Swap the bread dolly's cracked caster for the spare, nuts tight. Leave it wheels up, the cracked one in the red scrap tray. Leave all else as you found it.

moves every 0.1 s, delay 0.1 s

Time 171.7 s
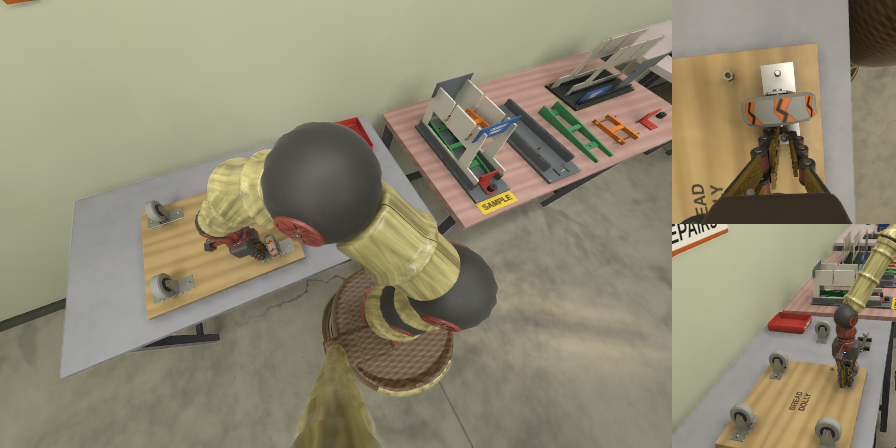C565 R441685313508600504534501406013e504540283

R502498500500497500500
R502498500499481499500
R502498500498462499500
R501498500496448498500
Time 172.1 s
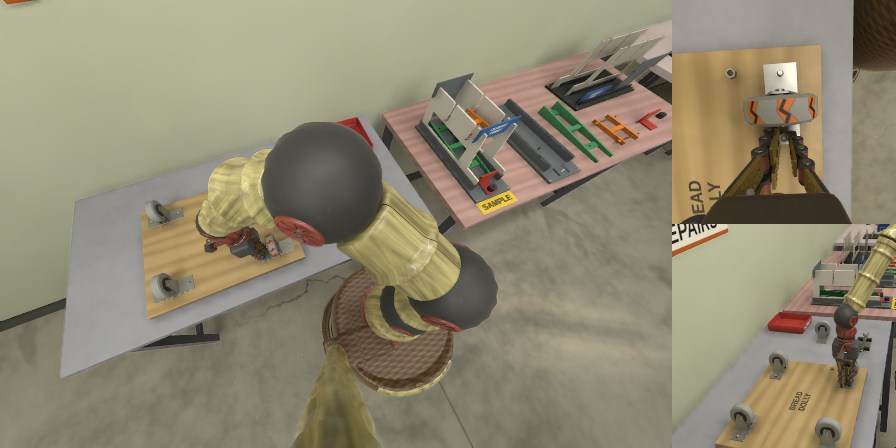C565 R441685313507600504543500410012e504540283

R501498500496442497500
R501498500496439497500
R501498500496439497500
R501498500496439496500
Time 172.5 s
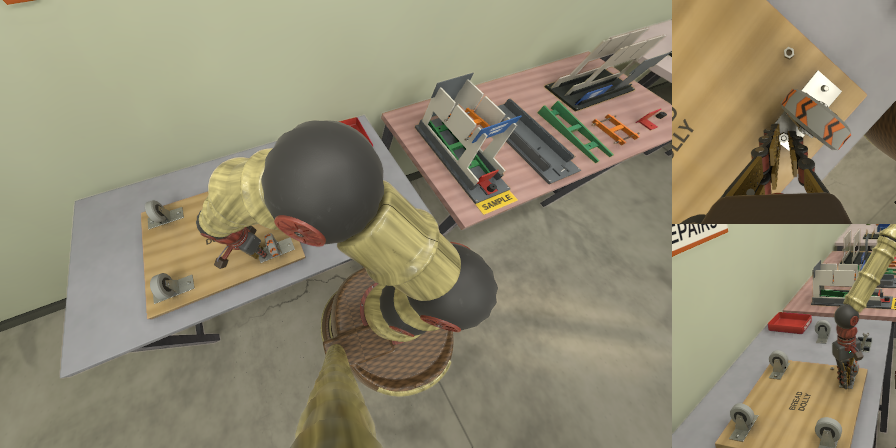C565 R441685313506600504595495468012e504540283

R501498500496439496500
R501498499496439496500
R501498499496439497500
R501498499496439497500
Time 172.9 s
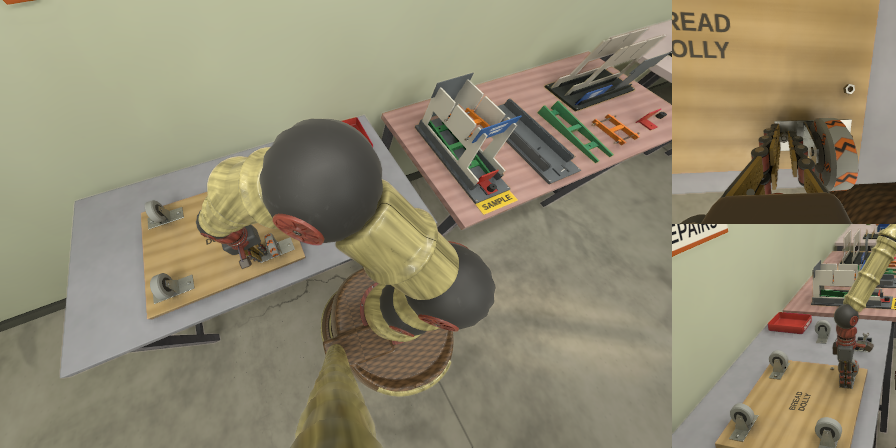C565 R441685313507600504585492553012e504540283

R501498499496439497500
R501498499496439496500
R501498499496439496500
R501498499495439497500
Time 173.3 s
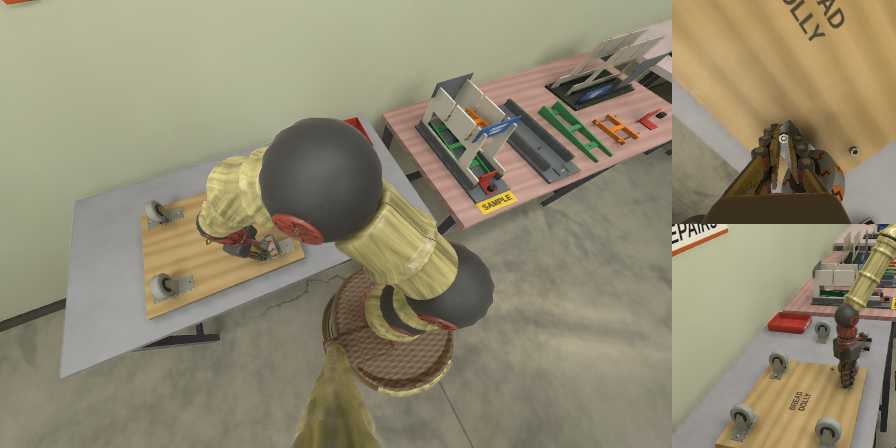C565 R441685313507600504513495599012e504539283

R502498499495439497500
R502498499495439497500
R502498499496439496500
R502498499496439496500
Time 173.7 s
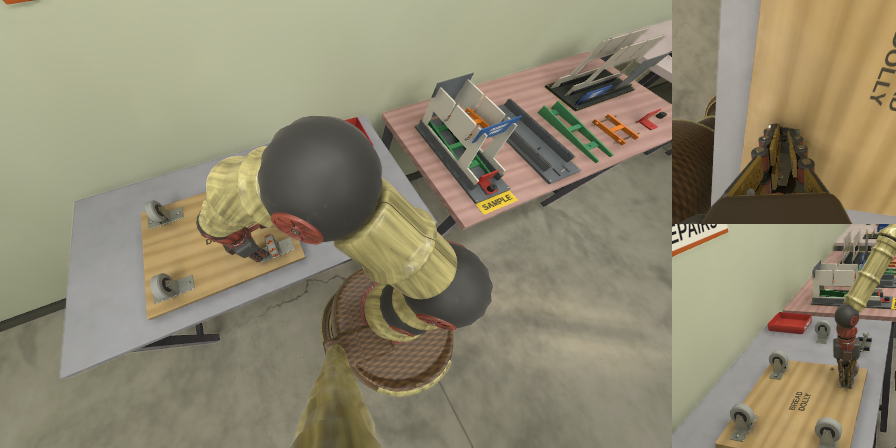C565 R441685313506600504432501573012e504539283

R502498499496439496500
R502498499495439496500
R502498499496440496500
R502498500496444496500
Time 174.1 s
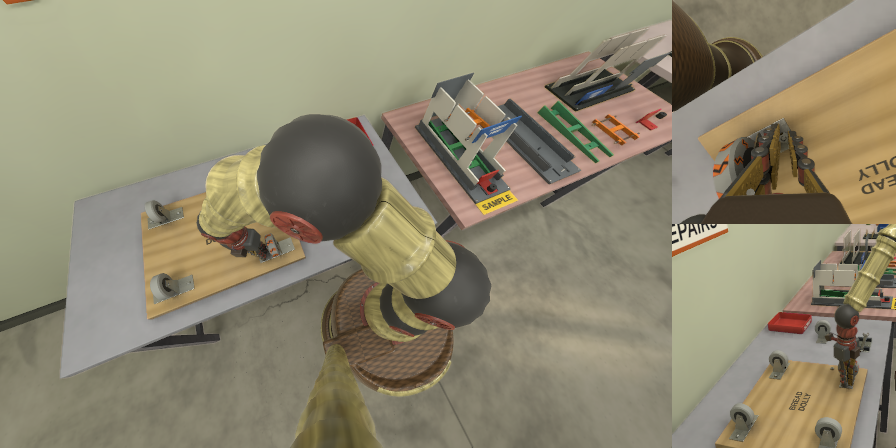C565 R441685312506600504400506494012e504539283

R502498500497451497510
R502498500498470498509
R502498500499488499500
hold
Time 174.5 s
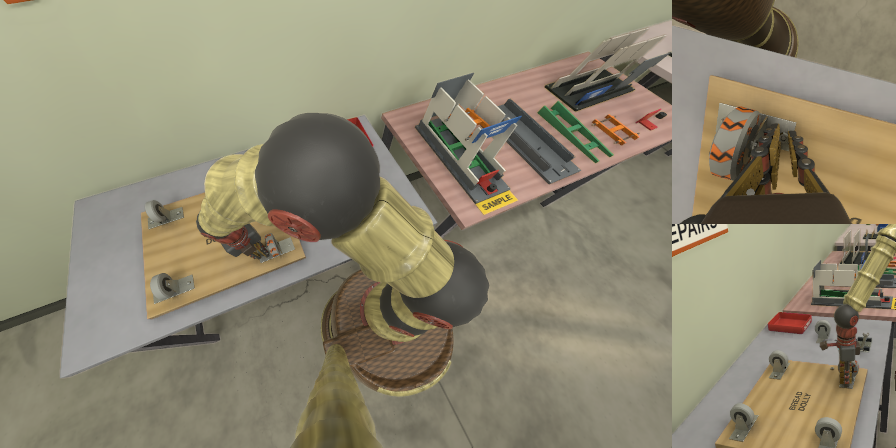C565 R441685313507600504425507434012e504539284

hold
hold
R502497500
R501493499501506500500
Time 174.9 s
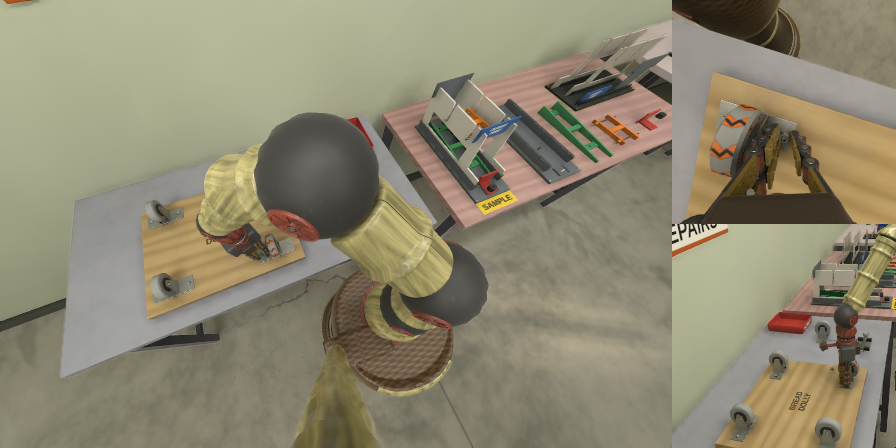C565 R441685313507600503427507432020e503539284

R501490499501514500500
R501489499502532501500
R501488499504550502500
R501489499505560502500
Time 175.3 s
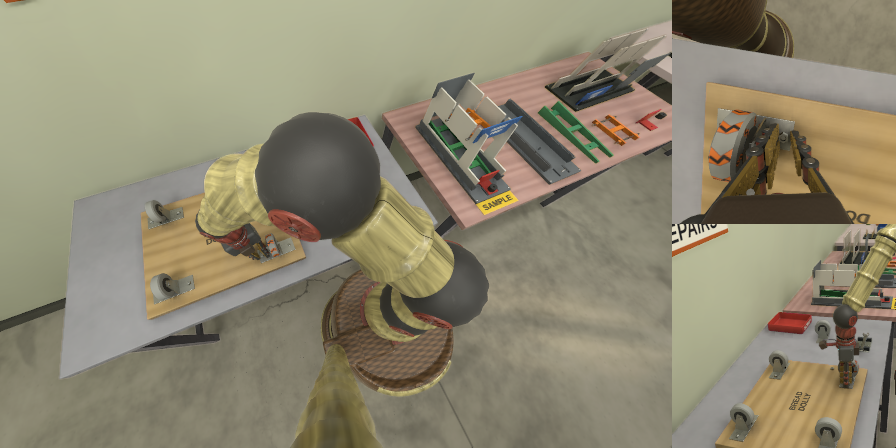C565 R442685312508600503414508450021e505538283

R501490499505562502500
R500498499504561502500
R500501500504561502500
R501500501504561502500
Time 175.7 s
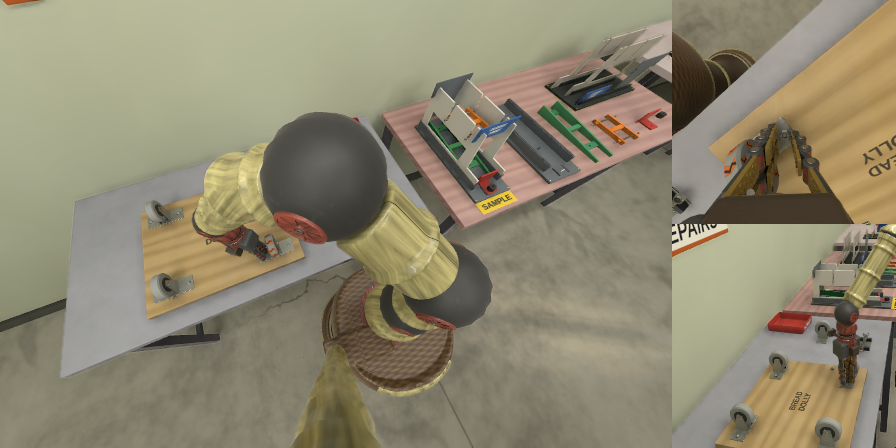C565 R441682312507600504406506533021e504538283

R503499500504561502500
R503498499504561503500
R502498499505561503500
R501498500504561502500
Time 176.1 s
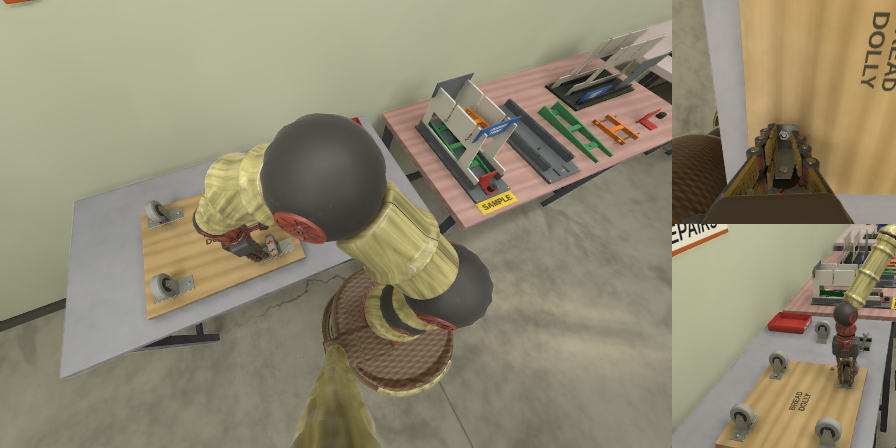C565 R441683312508600503465499594021e505538283

R501498500504561502500
R501498500504561503500
R501498499504561503500
R502498499504561503500
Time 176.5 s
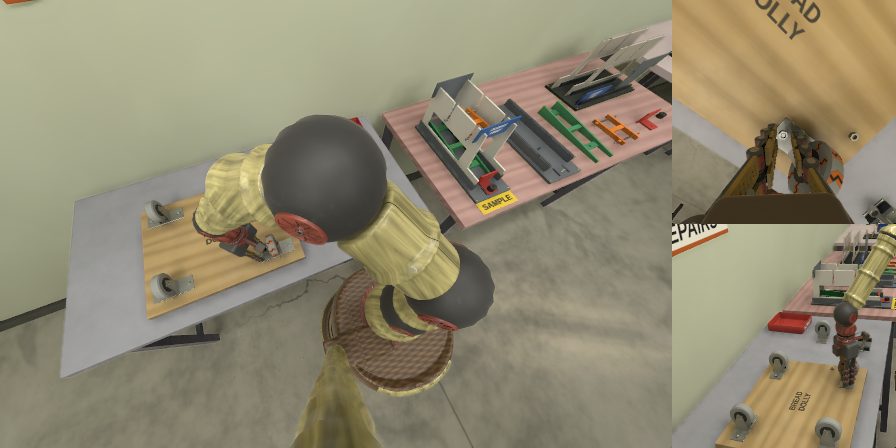C565 R441683313508600504550493586021e505539283

R501498499504561502500
R501498499504561502500
R501498499504561502500
R501498500505561503500
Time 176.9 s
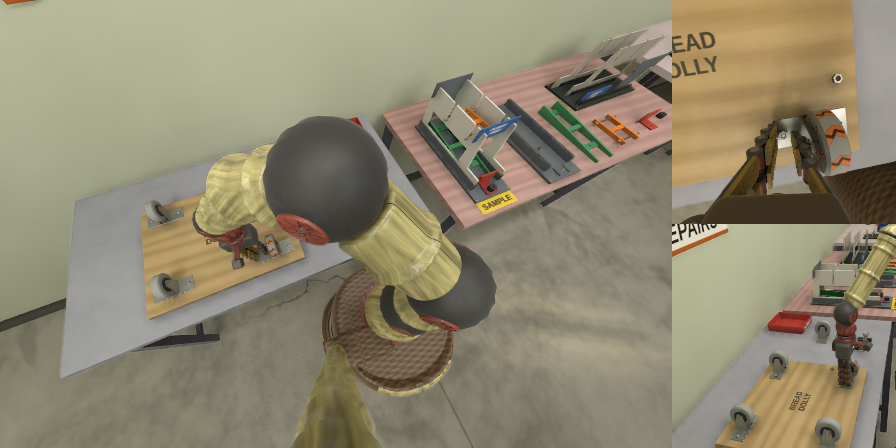C565 R441683313508600503598492516021e505539283

R501498500505561503500
R502498499504561503500
R502499499504559502500
R501499499504553502500
